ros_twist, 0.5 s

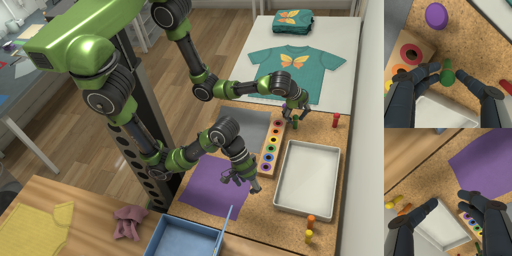R 459 -219 183, 0 0 -100, -87 50 1, 34, tips 0 -26 145, 12 25 147, -12 25 147. L 547 216 62, 0 0 -100, 86 50 0, 26, tips 0 22 146, 12 -21 147, -12 -21 147. Camera 664 -714 1096, -39 56 -73, 91 37 -20

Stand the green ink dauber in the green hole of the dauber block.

right_twist: {linear: {x: 0.000, y: 0.000, z: 0.000}, angular: {x: 0.00, y: 0.00, z: 0.00}}
right_gripper: {position: 0.034}
right_thumb: {thumb_x: 0.000, thumb_y: 0.000, thumb_z: 0.000}
right_index: {index_x: 0.000, index_y: 0.000, index_z: 0.000}
right_middle: {middle_x: 0.000, middle_y: 0.000, middle_z: 0.000}
left_twist: {linear: {x: -0.001, y: 0.000, z: -0.003}, angular: {x: 0.00, y: 0.00, z: 0.00}}
left_gripper: {position: 0.000}
left_thumb: {thumb_x: 0.000, thumb_y: -0.018, thumb_z: 0.000}
left_index: {index_x: 0.000, index_y: 0.017, index_z: 0.000}
left_middle: {middle_x: 0.000, middle_y: 0.017, middle_z: 0.000}
